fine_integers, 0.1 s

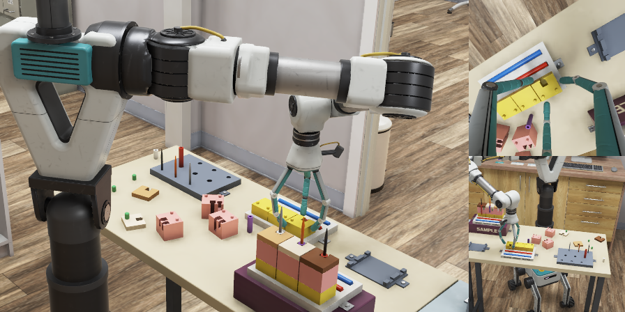R 335 -419 48, 1 -1 -100, -100 6 -1, 65, tips 0 -40 199, 33 19 199, -34 19 199. Base. Camera -1150 -524 902, 89 16 -42, 19 -98 3
33493,-41888,4752,-21471,22847,-212,6535,0,-3985,19928,3344,1891,19901,-3376,1944,19911,0,0,0

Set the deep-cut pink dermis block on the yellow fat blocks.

33378,-40106,7518,-21264,23034,-196,6607,0,-4037,19929,3371,1916,19906,-3385,1908,19918,-3,5,1
